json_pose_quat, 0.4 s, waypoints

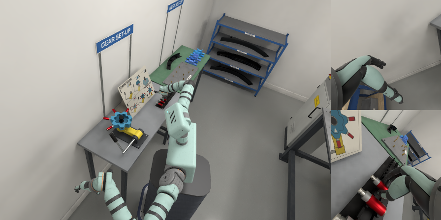R 189 -728 29, 0 0 -100, -33 -94 0, 20, tips 13 24 104, 18 59 105, 3 54 106. L 478 332 246, 0 0 -100, -100 0 0, 81, tips 13 10 103, 18 -89 104, 3 -89 105. Base. Camera 198 738 1301, -2 -72 -69, -98 -12 15
{"right": {"position": [0.189, -0.728, 0.029], "rotation": [0.001, -0.986, 0.166, 0.001], "gripper": 0.020, "thumb": [0.013, 0.024, 0.104], "index": [0.018, 0.059, 0.105], "middle": [0.003, 0.054, 0.106]}, "left": {"position": [0.478, 0.332, 0.246], "rotation": [0.001, 0.708, -0.707, -0.001], "gripper": 0.081, "thumb": [0.013, 0.010, 0.103], "index": [0.018, -0.089, 0.104], "middle": [0.003, -0.089, 0.105]}, "base": [0.000, 0.000, 0.000]}

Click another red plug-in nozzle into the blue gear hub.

{"right": {"rotation": [0.000, -0.985, 0.170, 0.001], "gripper": 0.017, "thumb": [0.013, 0.028, 0.104], "middle": [0.003, 0.056, 0.105]}, "left": {"position": [0.477, 0.332, 0.245]}}
